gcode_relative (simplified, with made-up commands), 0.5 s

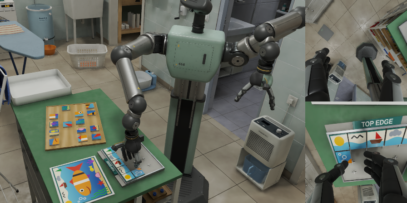R 633 -186 68, -9 5 -99, -72 -69 3, 39, tips 0 -29 145, 23 27 146, 0 28 146, -23 27 147. L 454 307 381, 0 0 -100, 0 -100 0, 126, tips 0 76 145, 23 -74 147, 0 -74 147, -23 -74 147. Base. Camera 1637 46 1003, -85 -14 -51, -20 98 7

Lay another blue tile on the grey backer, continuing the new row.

T1 G91 G1 X-90.1 Y-107.2 Z3.9 A0.5 B-2.3 C-3.8 S39.1
T2 G91 G1 X-0.4 Y-1.6 Z0.5
